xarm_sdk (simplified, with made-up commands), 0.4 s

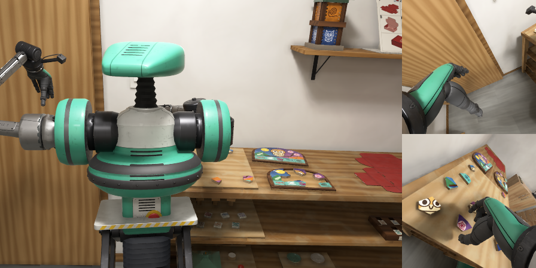R 587 -83 48, -1 -2 -100, -5 -100 2, 44, tips 15 6 124, 15 86 126, 6 44 74, -10 40 66, -22 39 59. L 447 374 328, 1 0 -100, -100 0 -1, 96, tips 15 12 123, 21 -106 124, 4 -106 125, -13 -107 122, -28 -104 102. Base. Camera -942 15 681, 93 -17 -33, -16 -99 5
right.set_servo_cartesian([586.7, -83.2, 48.4, 178.7, 0.3, -3.1])
right.set_gripper_position(387)
right.move_thumb(15.2, 6.5, 124.3)
right.move_index(15.2, 86.5, 125.6)
right.move_middle(6.1, 43.8, 73.8)
right.move_ring(-9.8, 40.1, 65.9)
right.move_little(-21.6, 39.4, 59.2)
left.set_servo_cartesian([447.0, 374.0, 328.5, -179.6, -0.2, -90.0])
left.set_gripper_position(850)
left.move_thumb(15.1, 12.0, 123.1)
left.move_index(21.1, -105.7, 124.2)
left.move_middle(4.0, -106.2, 125.3)
left.move_ring(-12.5, -106.9, 121.6)
left.move_little(-28.1, -104.4, 102.2)
base.move(0.0, 0.0, 0.0)

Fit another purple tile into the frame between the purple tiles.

right.set_servo_cartesian([588.1, -83.9, 45.5, 178.6, 0.0, -2.9])
right.set_gripper_position(384)
right.move_thumb(15.2, 6.6, 124.3)
right.move_index(15.2, 86.6, 125.6)
right.move_middle(6.1, 43.8, 73.9)
right.move_ring(-9.8, 40.1, 65.5)
right.move_little(-21.3, 39.4, 58.6)
left.set_servo_cartesian([446.8, 373.5, 328.7, -179.6, -0.2, -90.0])
base.move(0.0, -0.1, 0.0)
